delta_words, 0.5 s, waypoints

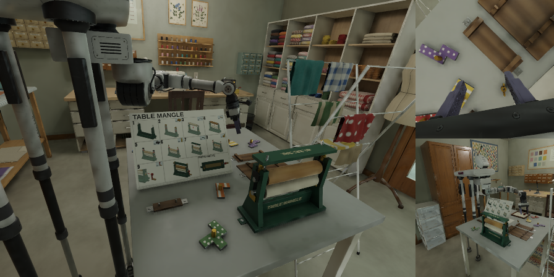R 188 364 1003, 32 94 -9, -19 -3 -98, 70. Base. Camera 500, 2 39 92, 100 -6 0

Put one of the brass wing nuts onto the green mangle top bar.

R left 68 down 53 near 14 tipaway 1 cw 6 tipright 3 B500500500
